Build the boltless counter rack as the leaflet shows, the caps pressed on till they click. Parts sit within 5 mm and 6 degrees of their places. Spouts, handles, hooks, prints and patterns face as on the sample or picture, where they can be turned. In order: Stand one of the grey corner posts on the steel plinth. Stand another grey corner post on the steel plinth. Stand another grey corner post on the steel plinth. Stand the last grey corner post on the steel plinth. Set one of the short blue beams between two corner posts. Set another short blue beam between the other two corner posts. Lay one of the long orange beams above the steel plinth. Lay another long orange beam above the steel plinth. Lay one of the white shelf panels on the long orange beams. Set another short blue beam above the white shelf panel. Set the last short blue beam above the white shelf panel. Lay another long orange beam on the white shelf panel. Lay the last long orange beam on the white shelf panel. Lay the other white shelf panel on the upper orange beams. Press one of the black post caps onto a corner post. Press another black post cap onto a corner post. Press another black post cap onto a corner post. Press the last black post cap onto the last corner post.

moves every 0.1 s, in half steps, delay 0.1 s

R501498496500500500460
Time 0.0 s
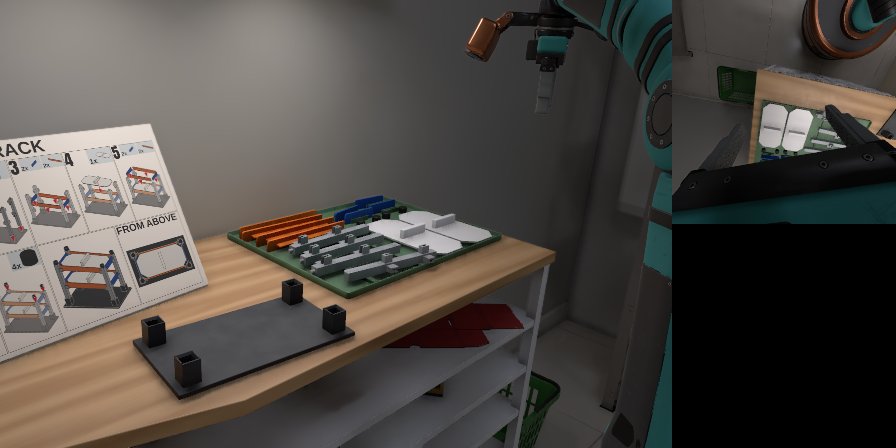C519 R601537526500600500462500408110

R496492496500500500460
R486482494500498500460
R462486490500496503460
R433504482499490507465
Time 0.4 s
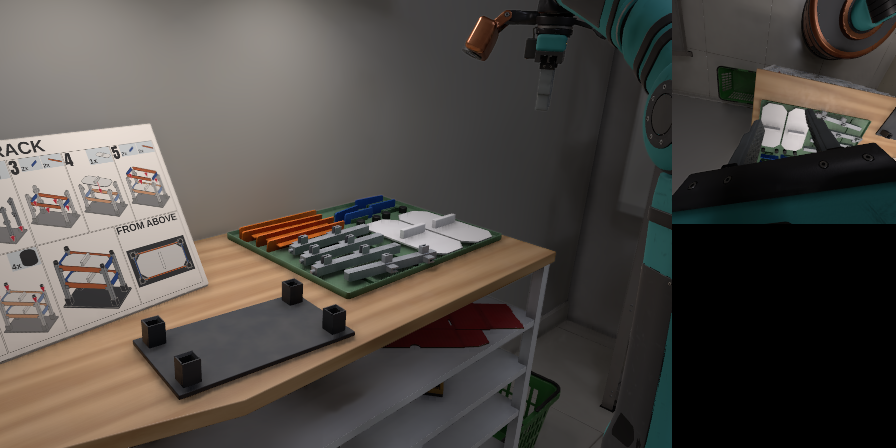C519 R599535526500600500463500407037

R407534472494476514500
R385564462490460524500
R378588458487444535500
R377604454485434544500
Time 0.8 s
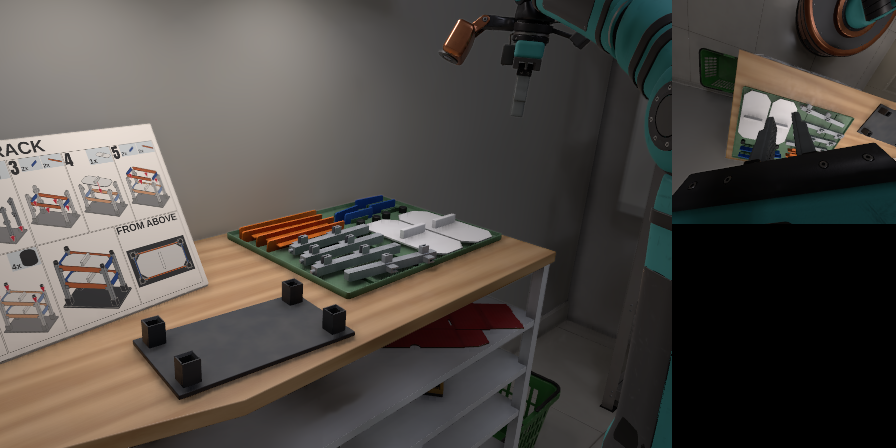C519 R583543521490599495480493402023

R381612453486432551500
R384616453486432554500
R387620453488436558500
R389622453489440559500
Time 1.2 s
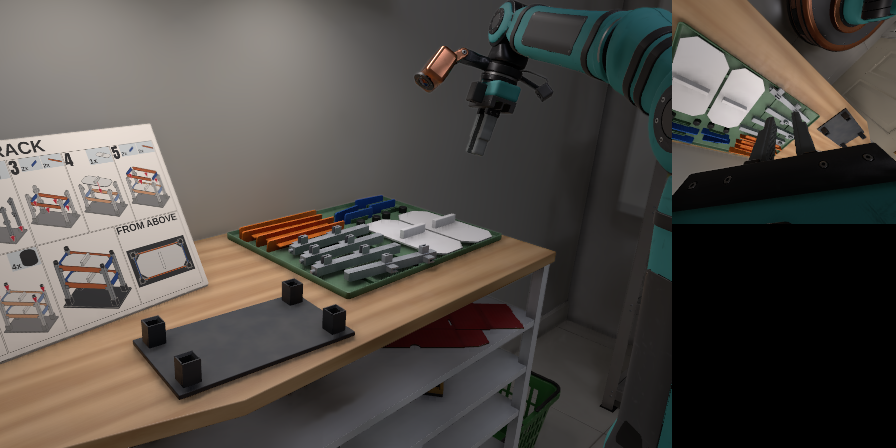C519 R564562514468592479521485403023

R392624453492448559500
R395624453495454559500
R401622455496462552500
R408618460499472541500
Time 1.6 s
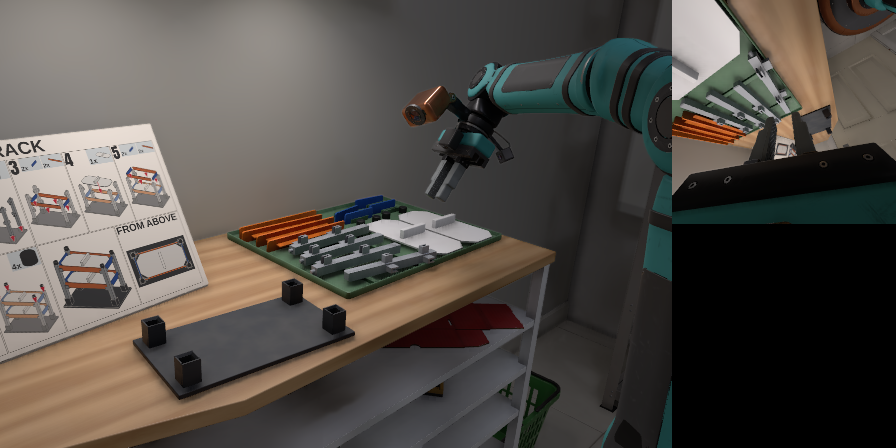C519 R546582507449578464550493414023

R426604469500482528500
R448584479500492517500
R469558489
R486534494
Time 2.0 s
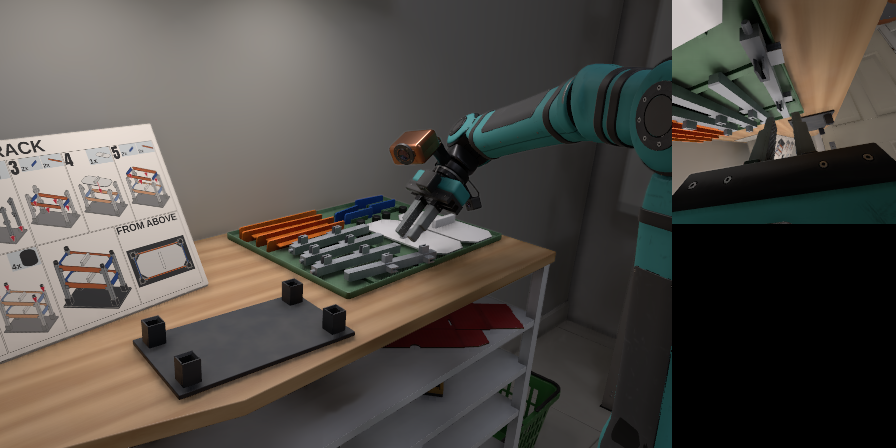C519 R536597503442571460557500418023

hold
hold
hold
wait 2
R500498497
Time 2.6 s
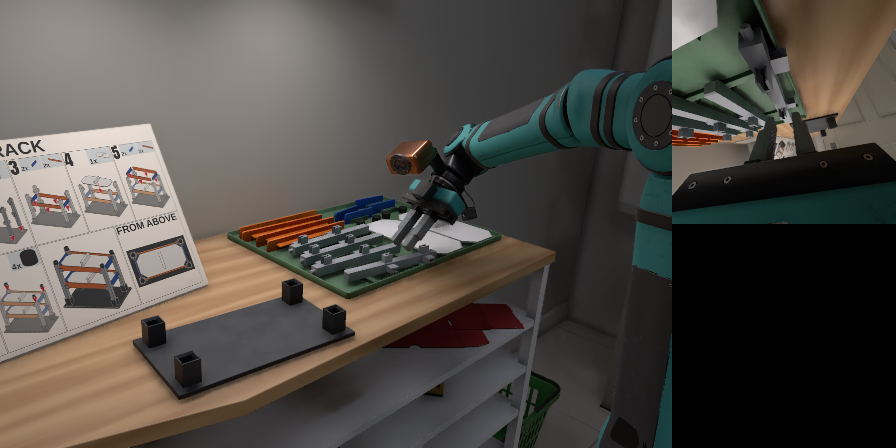C519 R535600503442571460557500418023

R501496496
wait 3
R500500497
R499512499
R497528500500498500500
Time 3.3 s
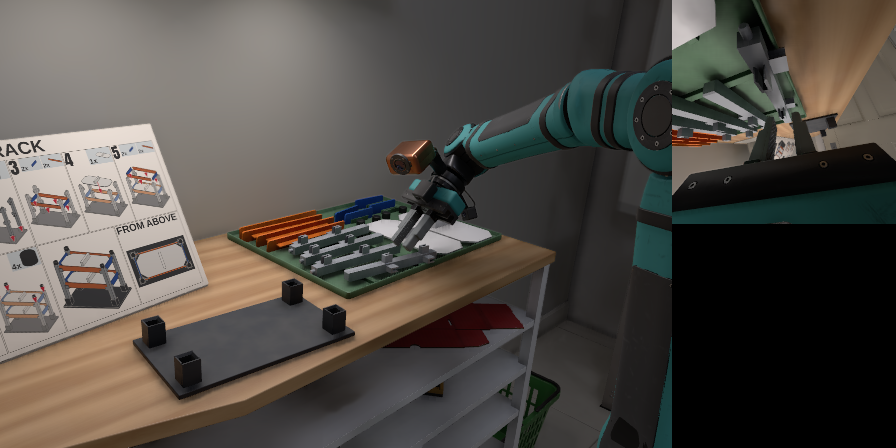C519 R535600503442571460557500418023

R497540500
R499544499
R500532497
R501518499
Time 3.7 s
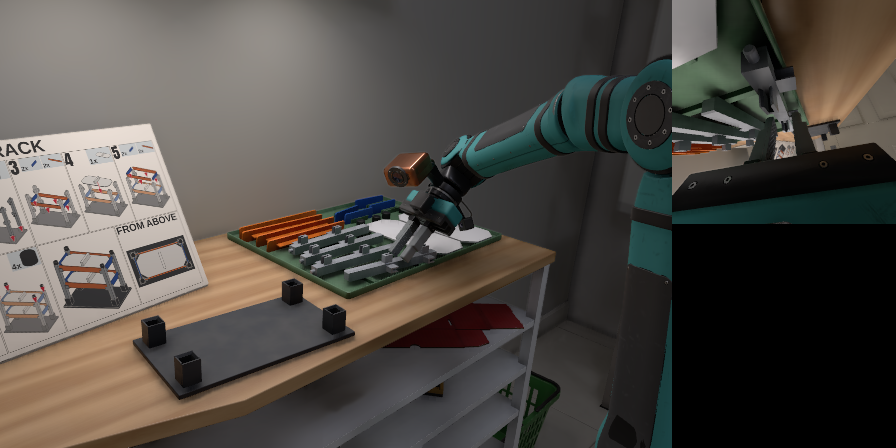C519 R535607503442571459558500418023

R501506499
R501502499500500500477
hold
hold
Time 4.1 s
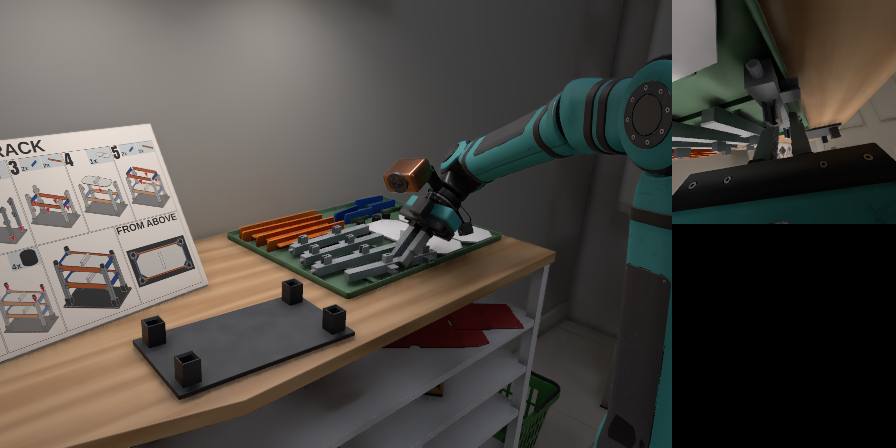C519 R535608503442571459558500418016

hold
R500496497
R500482497
R499464496
R493436487501500499500
R481416476503496497500
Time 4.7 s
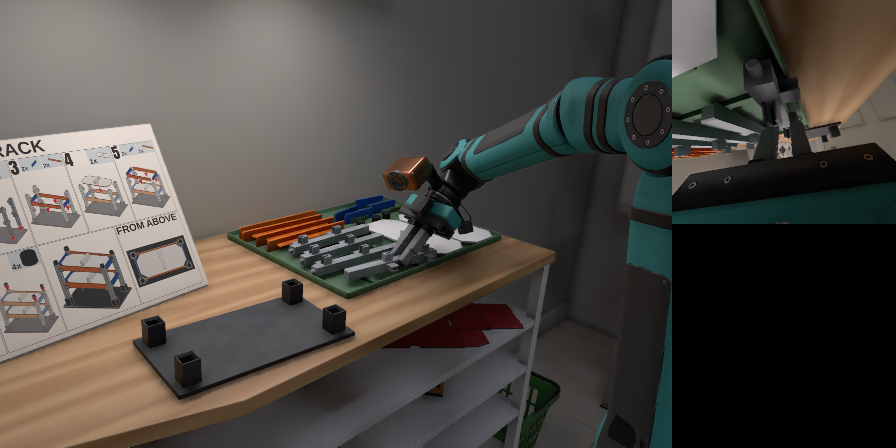C519 R535605503443571459558500418016

R457406455508490491500
R433406434515480484500
R415416418527468476500
R406428410535458470500
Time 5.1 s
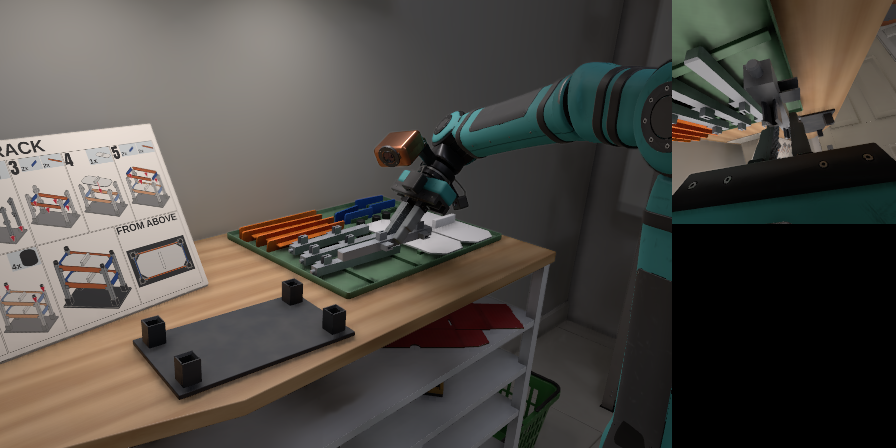C519 R527591496450576459563500422016

R406440413544450467500
R408448417549446467500
R408454420555444470500
R405458423558442473500
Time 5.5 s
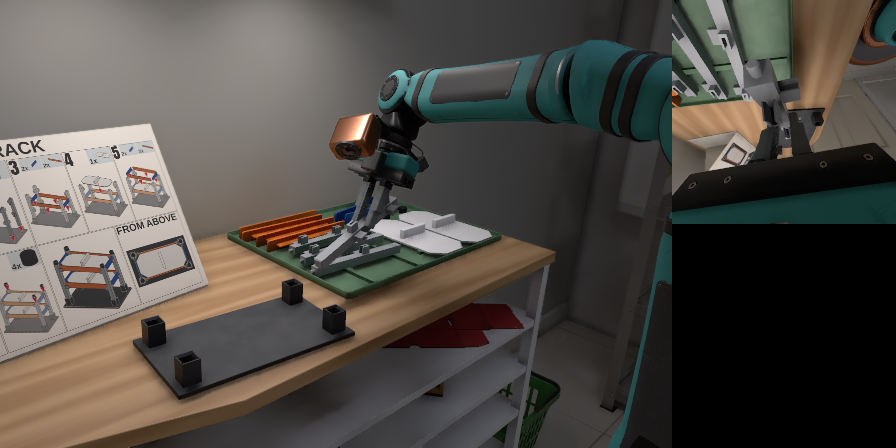C519 R512582482476592470582503443016

R401460424559440477500
R398460424559438483500
R395462424562438488500
R391462423564436495500
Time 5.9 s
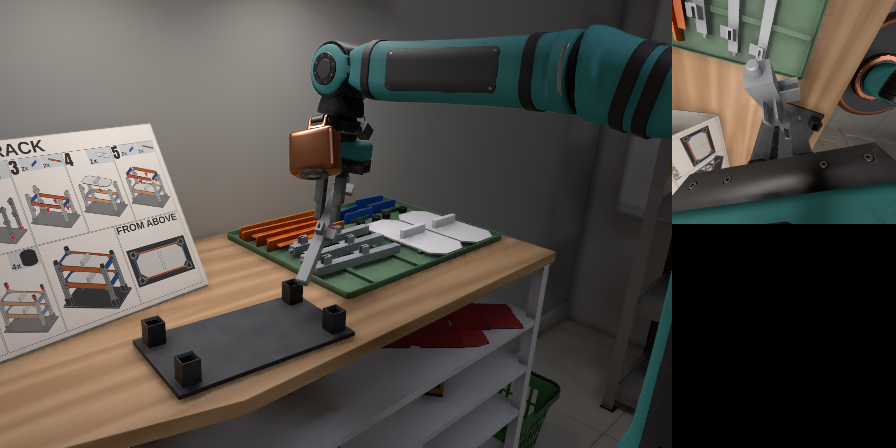C519 R496577470495600498597505475016

R386462421565434500500
R382462420564432504500
R381464419564432507500
R378464416562430511500
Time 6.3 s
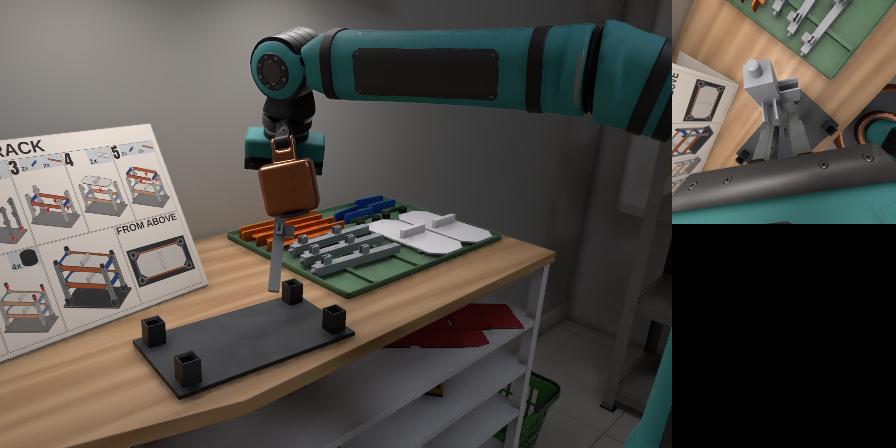C519 R478571458490594532599506513016

R375466410558434515500
R372468405551438517500
R378474402541450515500
R388482403530462513500
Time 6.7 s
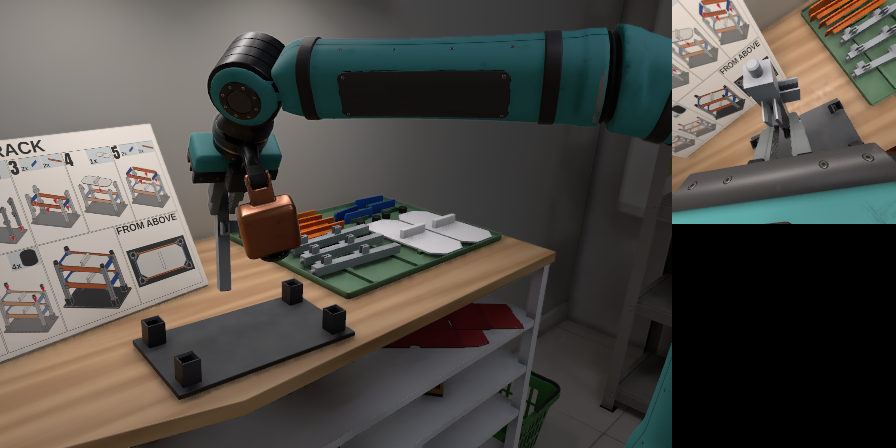C519 R457566444468579553587502549016

R410496417518474510500
R437510435
R464516459
R486514480501498501500
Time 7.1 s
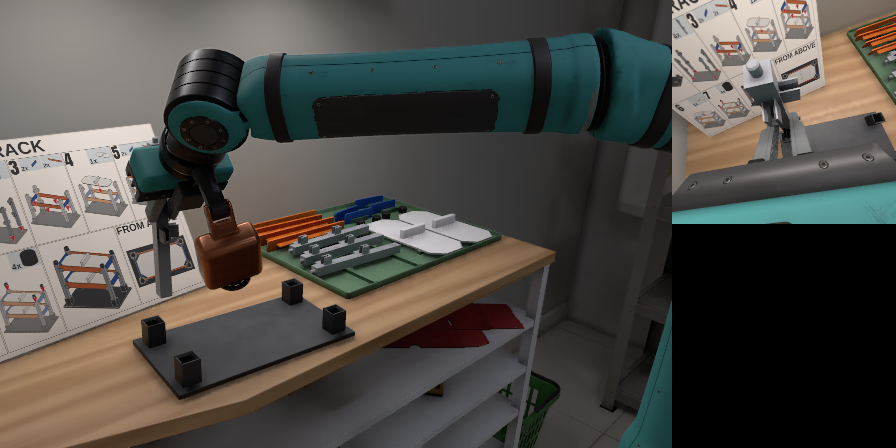C519 R443565431457571556579500561016

R496508493
hold
hold
R503498500
